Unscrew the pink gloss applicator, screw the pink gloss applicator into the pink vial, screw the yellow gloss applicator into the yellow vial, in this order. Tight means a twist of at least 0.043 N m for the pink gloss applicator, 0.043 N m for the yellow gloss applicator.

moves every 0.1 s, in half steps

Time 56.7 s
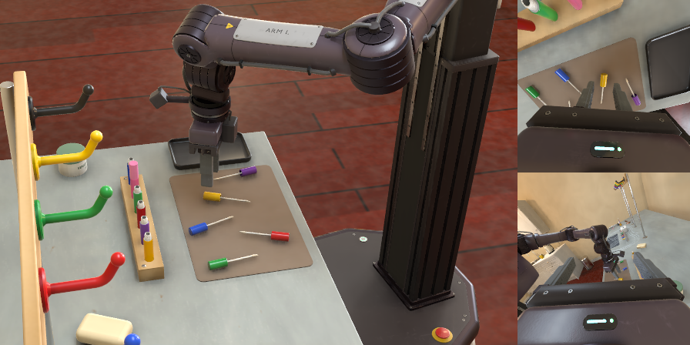C535 R450647617536507407413540470110e490639731 L485723558500600500517500599035e548641523

L504500499500500500500
hold
hold
L502500501
L502500501
L502500501
L502500501
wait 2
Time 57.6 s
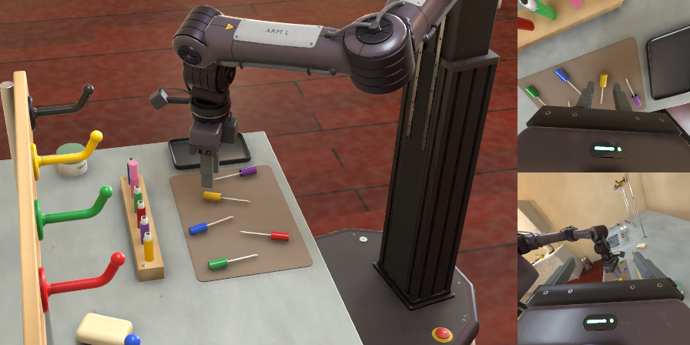C535 R450647617536507407413539470110e490639731 L485724558500600500517500599035e548641523

L502508501
L502518499e493498504
L502530499501500498500e488494505
L502536499e488494505
L502534499e491494504
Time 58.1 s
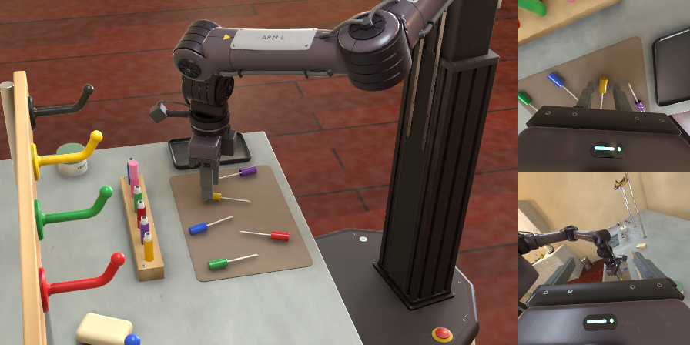C535 R450647617536507407413539470110e490639731 L485731558501600500517500599035e546640524

L502528499e495500505
L502518499e497504505
L502510501e497502503
L502504501
hold
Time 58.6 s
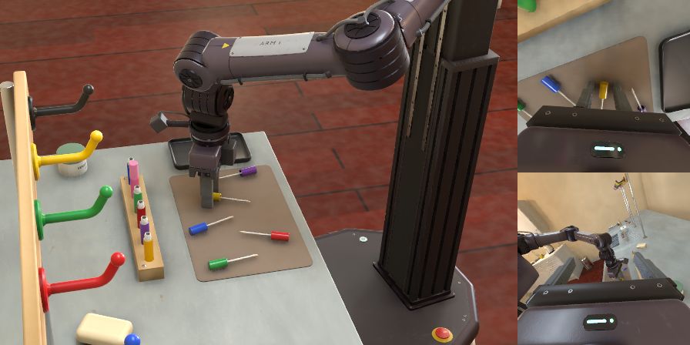C535 R450647617536507407413539470110e490639731 L485735558501600500517500599035e545641525

hold
L502498499502498501465
hold
hold
hold
hold
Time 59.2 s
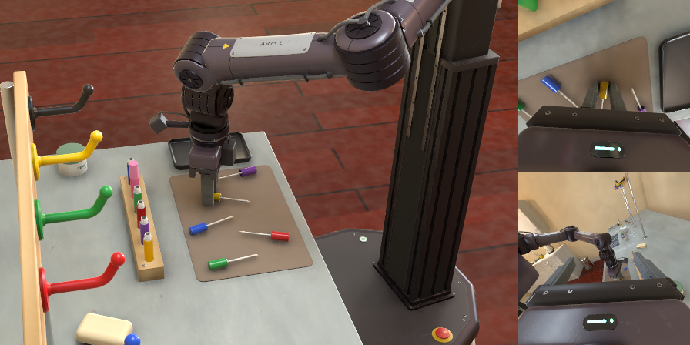C535 R450647617536507407413539470110e490639731 L485735558501600501516499599014e545641524

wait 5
L504498501
hold
L504498499
hold
L502498499
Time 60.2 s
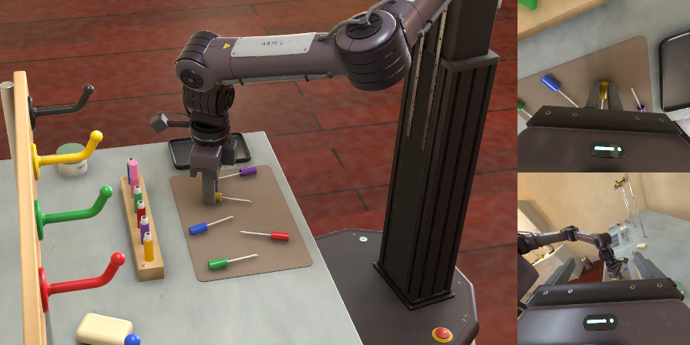C535 R450647617536507407413539470110e490639731 L485735558501600501516499599014e546641524

L502496499
L502484499
L501466498e493476494
L499434496e487444486
L499406489e486418482
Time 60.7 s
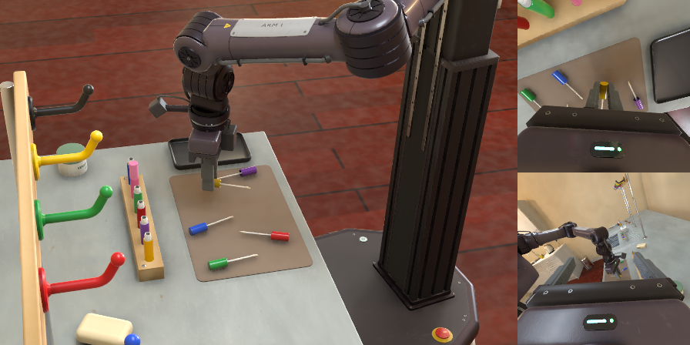C535 R450647617536507407413539470110e490639731 L484724557500600501516499599014e545634522

L495396478498500501500e490406483
L490398466497498505500e498406485
L480406451490490520500e523422477
L471412438481480540500e550446468
L466422425474474559500
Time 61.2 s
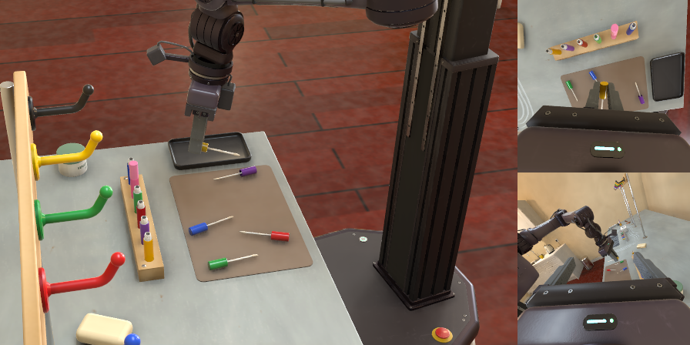C535 R450647617536507407413540470110e490639731 L478698545478597489504512599014e551612515

L460430417472470573500
L462448424477472572500
L467464437482476566500
L471474447486480560500e577544483
L479482455489486551500e569542489
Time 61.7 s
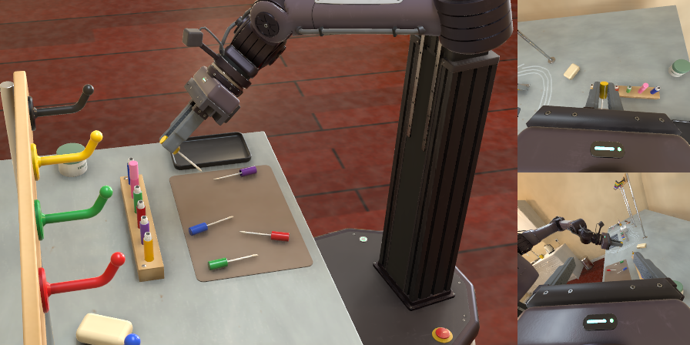C535 R450647617536507407413539470110e490639731 L469687528435568465472522594014e573616507

L488490461491490543500e550522493
L490492468492492539500
L489492470492494537500
L490494468495494536500
L488500468494494538500
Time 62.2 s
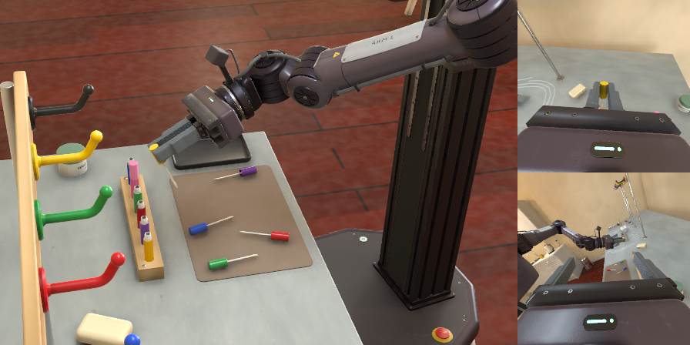C535 R450647617536507407413539470110e490639731 L465684518418536455457513589014e580620506

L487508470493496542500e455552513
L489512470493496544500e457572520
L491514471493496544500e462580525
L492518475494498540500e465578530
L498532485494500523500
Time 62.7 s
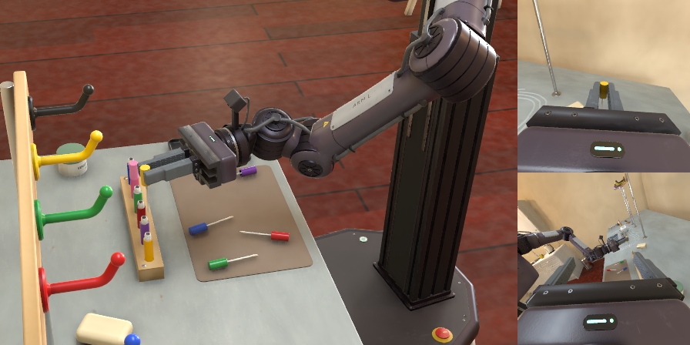C535 R450647617536507407413539470110e490639731 L462689510413502451451500587014e571637511

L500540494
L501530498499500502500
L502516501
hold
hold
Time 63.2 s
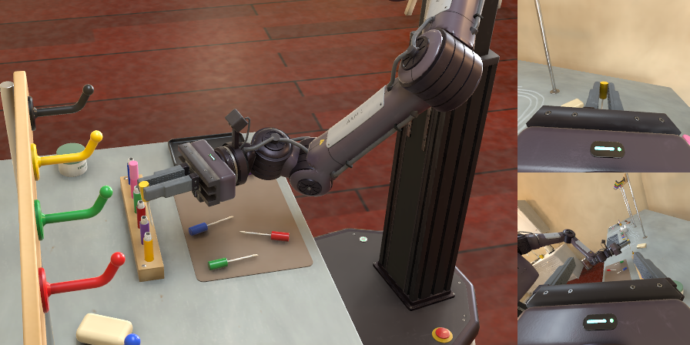C535 R450647617536507407413539470110e490639731 L461694509413500451451500587014e568642514

hold
L502498501500506500500
L500500500499512502500
L500500500499520504500
L499500502498528506500
